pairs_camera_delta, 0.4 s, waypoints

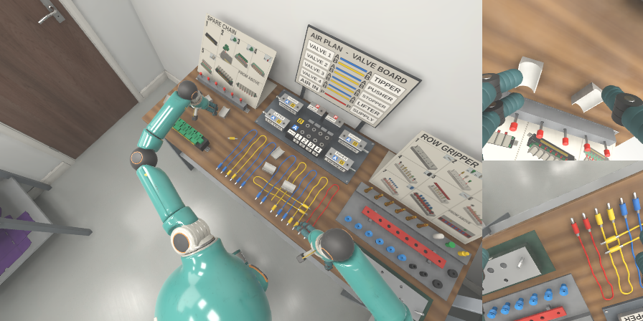R 235 278 756, 6 36 93, -51 -79 34, 126, tips 0 -75 146, 12 74 147, -12 74 147. L -167 -237 1089, 13 9 99, -97 -20 14, 68, tips 0 43 145, 12 -42 147, -12 -42 147. Base. Camera 1905, -6 -36 -93

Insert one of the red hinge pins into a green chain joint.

L: position x=+0 y=+0 z=+0 rotation rx=+0.0 ry=+0.0 rz=+0.2 grip=+1 thumb thumb_x=+0 thumb_y=+0 thumb_z=+0 index index_x=+0 index_y=+0 index_z=+0 middle middle_x=+0 middle_y=+0 middle_z=+0 | base forward=+3 left=+10 turn_left=-1.6
